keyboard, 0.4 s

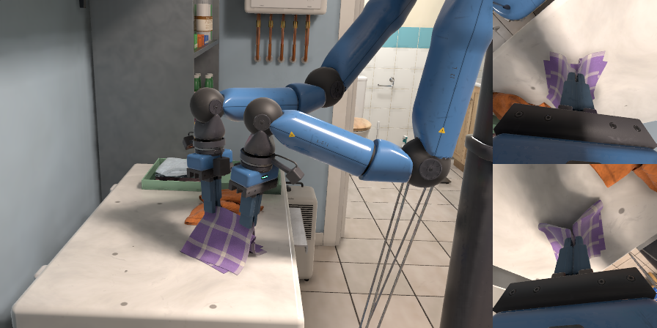R -66 408 1033, 5 100 -5, 68 0 74, 5. L 14 408 959, -10 99 9, -68 0 -74, 3. Base. Camera 502, 1 29 96, 100 -2 0

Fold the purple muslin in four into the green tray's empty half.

R> r1 z2 L> d1 f4 w1 z2
